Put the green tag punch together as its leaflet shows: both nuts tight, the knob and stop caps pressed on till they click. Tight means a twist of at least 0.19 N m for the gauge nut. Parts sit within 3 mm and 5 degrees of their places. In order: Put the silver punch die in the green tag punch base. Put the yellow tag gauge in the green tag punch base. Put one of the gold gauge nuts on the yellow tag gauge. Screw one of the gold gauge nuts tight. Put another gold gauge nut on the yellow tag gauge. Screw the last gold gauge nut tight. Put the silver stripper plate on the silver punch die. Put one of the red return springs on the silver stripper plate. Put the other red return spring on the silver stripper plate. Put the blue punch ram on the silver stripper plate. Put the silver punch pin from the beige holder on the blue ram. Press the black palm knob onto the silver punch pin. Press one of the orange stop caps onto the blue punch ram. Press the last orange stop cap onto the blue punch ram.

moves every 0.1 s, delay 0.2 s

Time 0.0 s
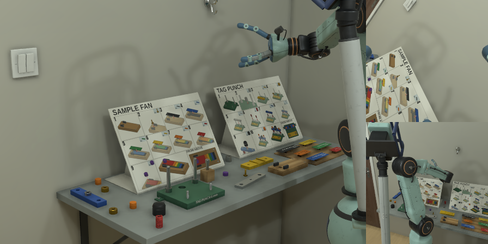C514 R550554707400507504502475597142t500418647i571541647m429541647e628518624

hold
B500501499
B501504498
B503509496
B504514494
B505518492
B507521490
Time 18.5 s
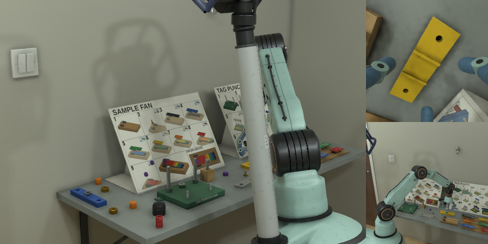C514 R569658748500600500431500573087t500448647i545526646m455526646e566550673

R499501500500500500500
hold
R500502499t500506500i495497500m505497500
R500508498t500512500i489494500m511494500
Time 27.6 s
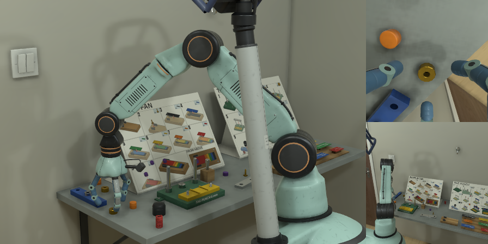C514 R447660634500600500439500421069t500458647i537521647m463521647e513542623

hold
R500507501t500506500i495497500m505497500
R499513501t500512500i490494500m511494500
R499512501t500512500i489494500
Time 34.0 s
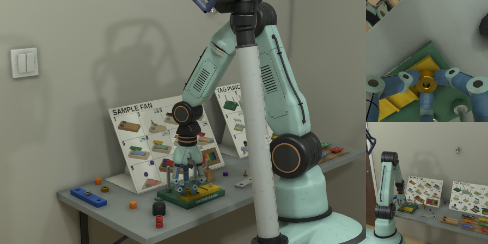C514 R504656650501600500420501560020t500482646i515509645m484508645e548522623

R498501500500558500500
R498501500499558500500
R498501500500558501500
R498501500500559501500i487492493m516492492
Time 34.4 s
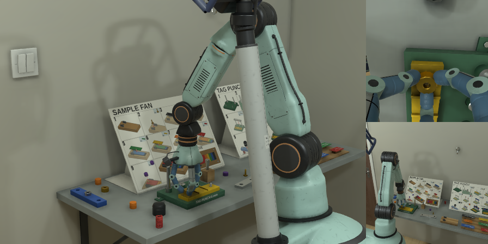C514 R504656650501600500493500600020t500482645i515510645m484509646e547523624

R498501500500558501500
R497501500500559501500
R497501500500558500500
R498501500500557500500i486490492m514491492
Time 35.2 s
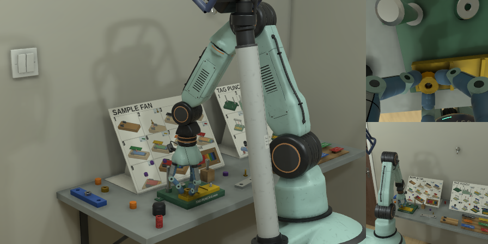C514 R504656650500600500600500490020t500484645i516510646m485511645e547522624

hold
hold
Rt500505497i492495496m507494496
R498500500500499500500t500501500i499500500m501500500
R498499500500495500500t500498500i502501500m498501500
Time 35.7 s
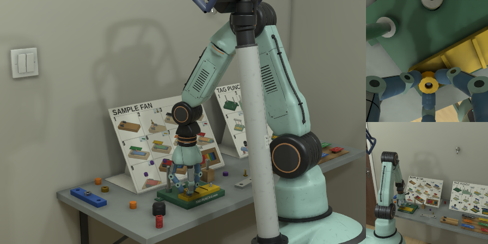C514 R504656650501600500596499471020t500484645i517510646m486511645e547523624

R499498500500489500500t500496500i503502500m496502500
R499496500500470500500t500496500i503501500
R499495500500452500500
R500497500500444500500t500497500i501500500m498500500
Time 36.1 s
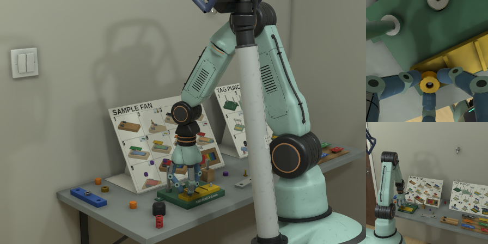C514 R503655650501600500599499485026t500481645i519513646m483513645e548522623

R500499500500442500500
R500499500500442500500t500497501i501500500m498500501
R500500500500441500500m498500501
R500500500500442500500
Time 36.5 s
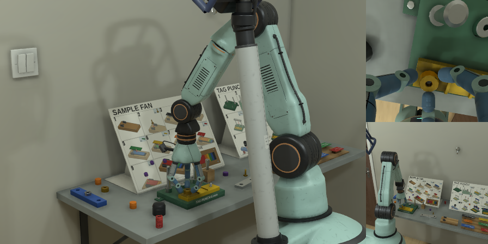C514 R503654650501600500578500563031t500478645i521513646m481513646e548522623

R500500500500442500500t500499500
R500500500500443500500t500499500
R500500500500442500500m499500500
R500500500500441500500
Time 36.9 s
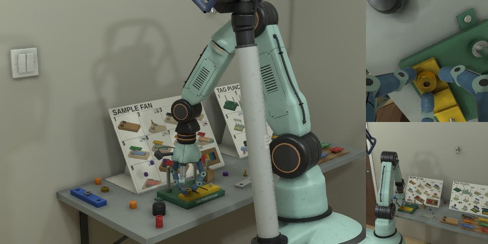C514 R503654650500600500501500600033t500476646i521513646m479513646e548522623

R500500500500441500500
R500500500501442500500
R500500500501442500500
R500500500500443499500
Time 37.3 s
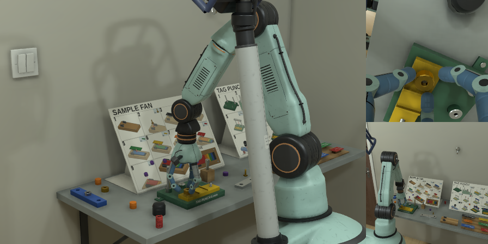C514 R503654650500600500424500565034t500475646i522513646m478513646e549522623

R500500500500442499500
R500500500500442500500
R500500500500442500500
R500500500501442500500
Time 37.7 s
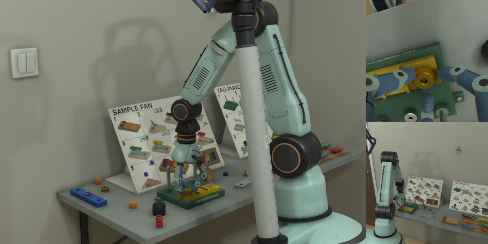C514 R503654650500600500401500483034t500475646i522513646m478513646e549522623

R500500500501442500500
R500500500500442500500
R500500500500442500500
R500500500501442500500
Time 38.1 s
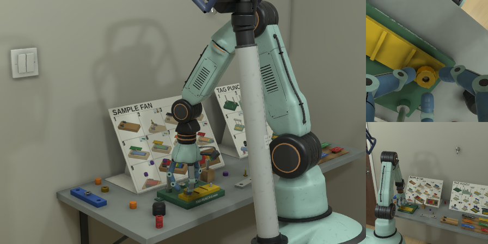C514 R503654650500600500450500414034t500475646i522513646m478513646e549522623

R500501500501442500500
R500503500500442500500
R500504500500447500500
R500503500501466500500
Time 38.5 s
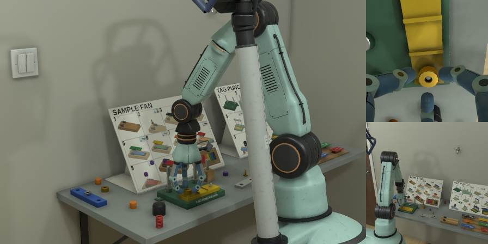C514 R503654650500600500534500406034t500475646i522513646m478513646e548522623

hold
hold
hold
Rt500504500i496497500m504497500
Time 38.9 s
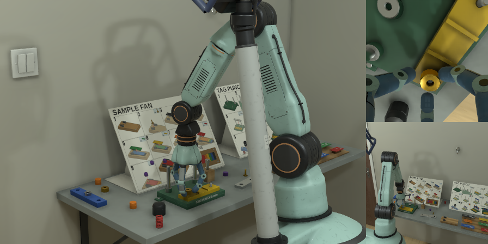C514 R503655650500600500569500427034t500475646i522513646m478513646e548522623

hold
hold
R500500500500505500500t500504501i501500500m504498500
R500500500499525500500t500500501i497498499m501499500
R499501500499546500500t500504498i491495496m506496497
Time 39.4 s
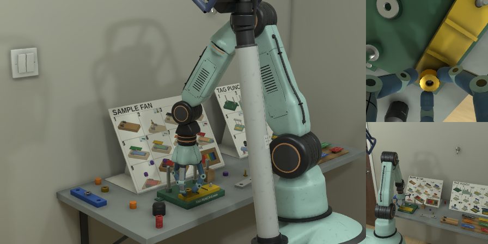C514 R503655650500600500568500426027t500479646i520511647m482511646e548522623

R499501500500557500500t500508496i484492493m511493494
R500500500500558500500t500512494i481490490m515491491
R500500500500559500500m513493493
R499500500500559500500
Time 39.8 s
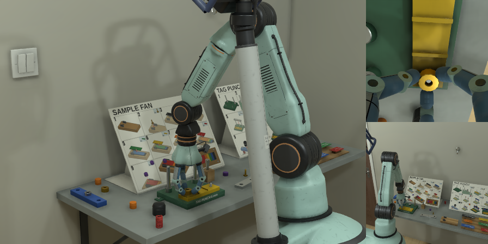C514 R503655650500600500507500400021t500482646i519509646m486507645e547522623

R499499499499559500500i482493491
R499499499499559501500m512495493
R499500499500558500500t500512494m512495494
R499499498500558500500
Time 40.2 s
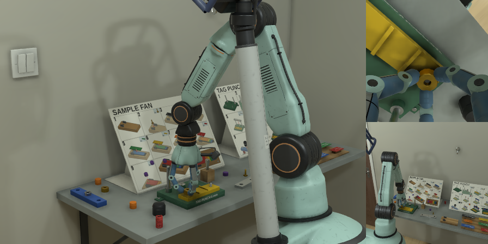C514 R503655650500600500427500432020t500481646i518507646m486506644e547522624

R499499498500559500500
R498500498499559501500i485495492
R498500498499559501500
R498499499500558500500i487494493m516497492
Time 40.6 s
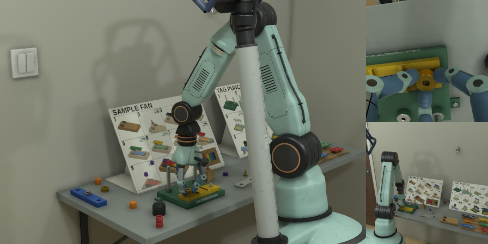C514 R504655650501600500401501513020t500480646i516508646m484505645e547522624

R498499499500558500500
R497500499500558501500i489492494
R497499499500558501500
R497499499500558501500
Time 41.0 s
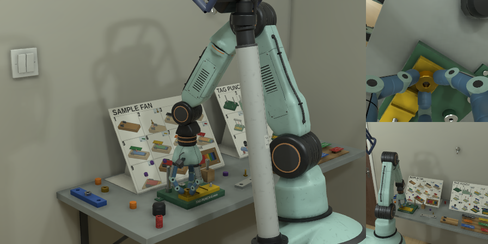C514 R504656650501600500446501584020t500481645i515509645m483506645e547523624

R497500499500559501500t500510495i488491493m518494491
R497499500500559501500
R497499500500558501500m516493492
R497500500500559501500i487491492m517492491
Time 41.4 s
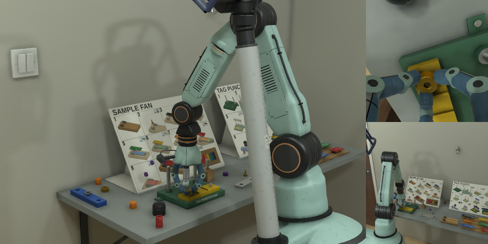C514 R504656650501600500530500595020t500483645i516509646m484509645e547522623

R497500500500559501500
R497499500500559501500
R497499500500558501500t499508497i485491492m516490491
R498500501500554501500t499507497
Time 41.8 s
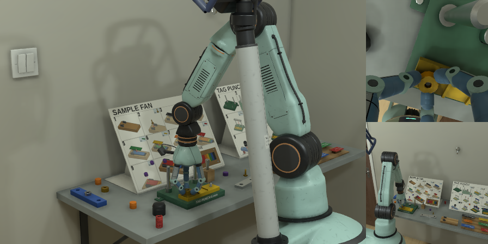C514 R504656650501600500593499537020t500483644i517509646m485510645e547522623

R498500501500534500500t499507497i483492491m515489491
R498499500500513500500t499507496
hold
hold
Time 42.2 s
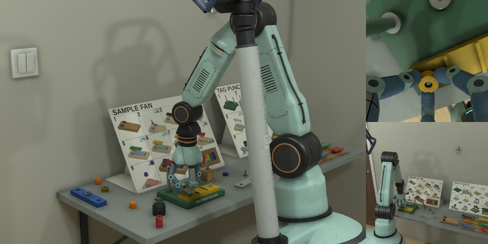C514 R504656650501600500597499475020t500483645i518509646m485510645e547522623

Rt499506498i487494494m511492494
R498499501500498500500t500502499i495498498m504497498
R498498501500494500500t500499500i501501500m499501500
R498497500500488501500t500497500i503501500m498502500
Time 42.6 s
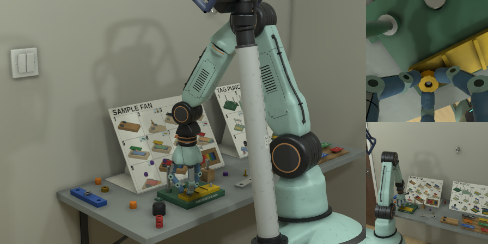C514 R504656650501600500597499475021t500483645i518509646m485510645e547522624

R499496500500470501500t500496500i503501500m497501500
R500495500500452500500t500497500
R500496500501444500500
R499499500501442500500t500499500i501501500m499501500
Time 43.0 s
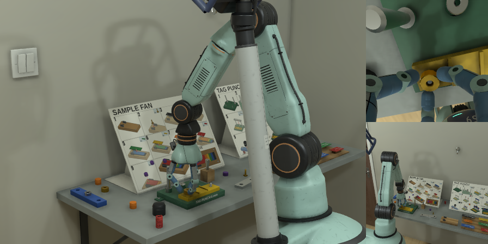C514 R503654650500600499599500517028t500479645i521511647m482511645e548522623

R500500500500442500500t500497501m498501501
R500500500500442499500i501501500m498501501
R500500500500443500500t500497501m498501501
R500501500500442500500t500498501
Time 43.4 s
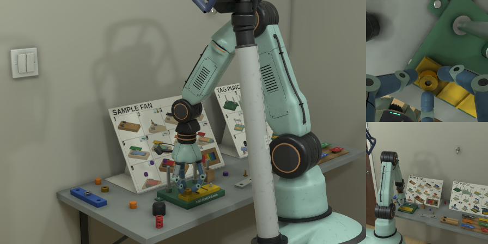C514 R503654650500600500550500586031t500477645i522512647m480512646e549522623

R500501500500442500500
R500500500500442500500m499500500
R500500500501443500500m499500500
R500500500501442500500
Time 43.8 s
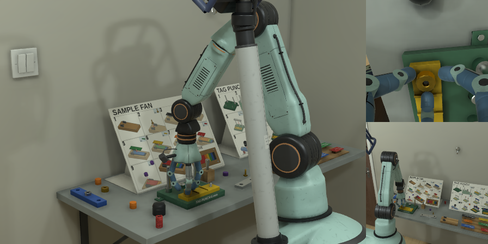C514 R503654650500600499466501594034t500475646i522512647m479513647e549522623

R500500500500443500500
R500500501500442499500
R500501500501443499500
R500501500500443500500
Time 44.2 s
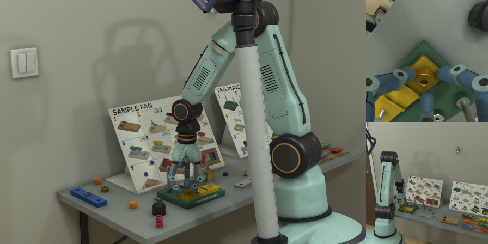C514 R503654650500600500406500534034t500475646i522512647m478513647e548522623

R500500500500443500500
R500500500500442500500
R500500500501442500500
R500500500501443500500
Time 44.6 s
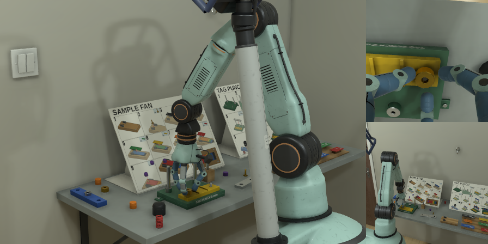C514 R503654650500600499413500450034t500475646i522512647m478513647e548522623

R500500500500443500500
R500500500500442499500
R500500500501442500500
R500501500501442500500
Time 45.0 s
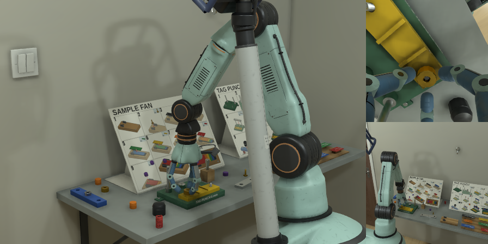C514 R503654650500600500481500402034t500475646i522512647m478513647e548522623

R500503500500442500500
R500505500500446500500
R500504500500466500500
R500501500
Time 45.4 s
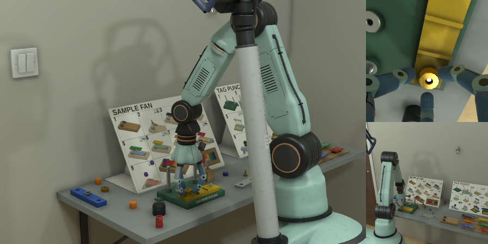C514 R503655650500600500562500421034t500475646i522512647m478513647e547522623

R500500500500498500500
hold
hold
R500500500500501500500t500504500i495498500m504497500
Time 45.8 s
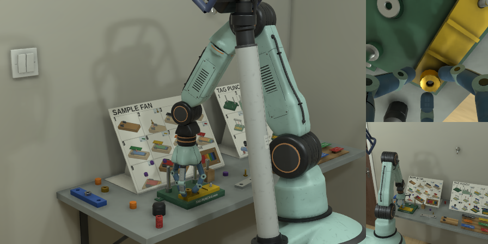C514 R503656650500600500570500428034t500475646i522512647m478513647e547523624

hold
R500500500500501500500t500504500i495498500m504497500
R500500500500505500500t500504500i500500499m504498500
R500500500500525500500t500502500i495498498m503499499
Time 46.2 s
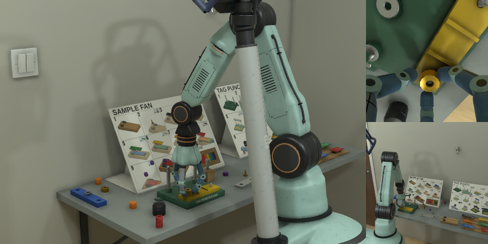C514 R503656650500600500569500427027t500479646i520511647m482510647e547523624

R500500500500546500500t500505497i490494495m508496496
R500500500500556500500t500509495i483491492m513493492
R499500500500558500500t500511494i481490490m514491491
R499500500500558500500i481492491m513492493
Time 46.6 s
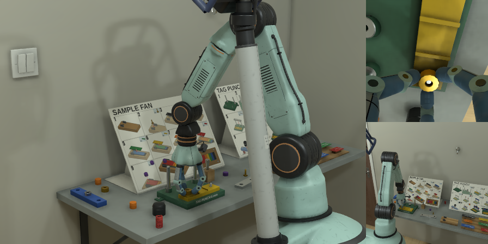C514 R503656650500600500518500402021t500482645i519509646m486509645e547523624

R499500499500558500500i481493491m512493493
R499499499499559501500m511493494
R499499499499559501500
R499500499500558500500i483495492
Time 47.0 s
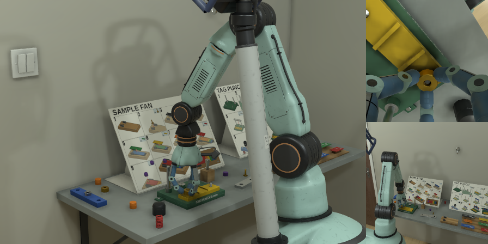C514 R503656650500600500436500423020t500481645i518507646m486507644e547523624

R498500499500558500500
R498499499500558500500
R498500499499558501500
R498500499499558501500i486494493m514496493
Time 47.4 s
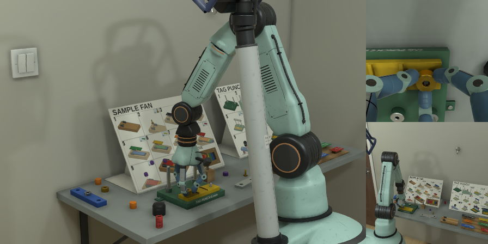C514 R504656650501600500400501501020t500480645i516508646m485506645e547523624

R498499499500558500500
R498500499500558500500
R497500499500558501500i488493493m516496492
R497499499500559501500
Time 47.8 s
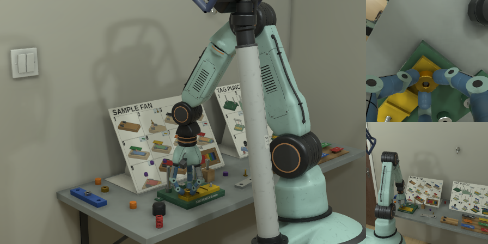C514 R504656650501600500437501577020t500481645i515508645m483506645e547523624

R497499499500558501500
R497500499500558501500i488492493m518494491
R497500500500558501500
R497500500500558501500i488491493m517493492
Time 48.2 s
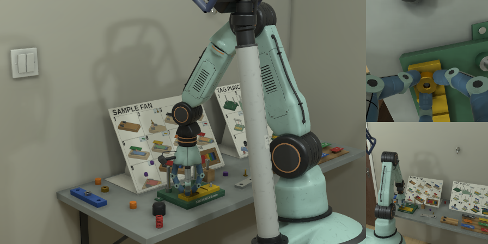C514 R504656650501600500519500598020t500483645i515509645m483508645e547523624

R497500500500559501500
R497499500500559501500
R498500500500558501500t499508497i486491492m517490491
R498500500500559501500
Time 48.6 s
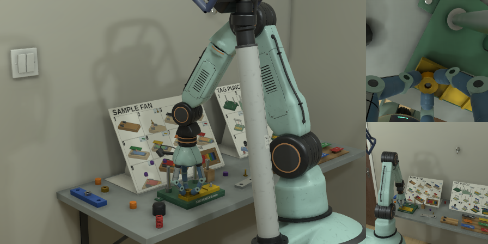C514 R504656650501600500588500548020t500484644i516509646m484510645e547523624

R498500500500554500500t499507497m515488491
R498500500500534500500
Rt499508496i483492491
hold
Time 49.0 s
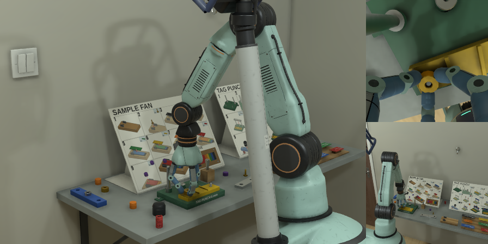C514 R504656650501600500597499477020t500483645i518508646m486510645e547523624

R498500500500500501500
hold
hold
R498500500500499500500t499506498i487494494m510491494
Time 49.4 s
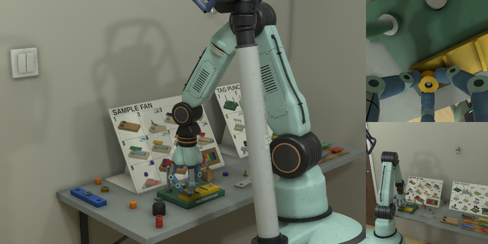C514 R504656650500600500597500475020t500484645i518509646m485510645e547523624

R498499500500498500500t500502499i495498498m504497498
R498498500500495500500t500499500i501500500m499501500
R498498500500488500500t500497500i503501500m497502500
R499496500500470500500t500496500i503501500m497501500
R499494500500452500500
